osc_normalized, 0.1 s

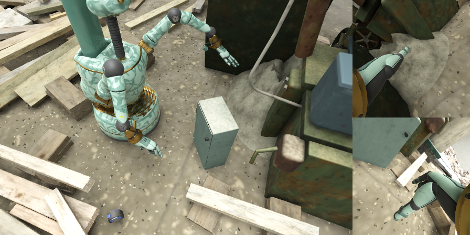R 336 -302 285, 0 0 -100, 100 0 0, 60, tips 13 -10 103, 13 88 104, 5 37 67. L 479 353 325, 0 0 -100, -100 0 0, 24, tips 47 -87 62, 22 -118 84, 4 -129 85. Camera 618 -674 1131, -24 56 -80, 93 38 -1

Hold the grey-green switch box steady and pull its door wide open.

[0.000, 0.000, 0.000, 0.000, 0.000, 0.000, -0.49, 0.000, 0.000, 0.000, 0.000, 0.000, 0.000, 0.000, 0.000, -0.007, -0.002, -0.007, 0.003, 0.000, 0.000, 0.000, 0.41, 0.000, 0.000, 0.000, 0.000, 0.000, 0.000, 0.000, 0.000, 0.000]
